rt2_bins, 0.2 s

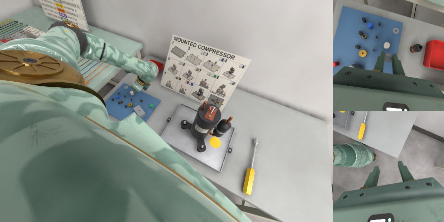R 340 -499 314, 20 26 -95, 77 -64 -1, 52. L 335 522 79, -13 51 -85, 97 25 0, 21. Base. Head 44 59. Camera 93 47 665, 37 36 -86, 69 -72 0

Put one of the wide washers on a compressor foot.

0 128 128 128 128 128 128 134 129 128 128 128 128 128 254 128 128 128 128 128
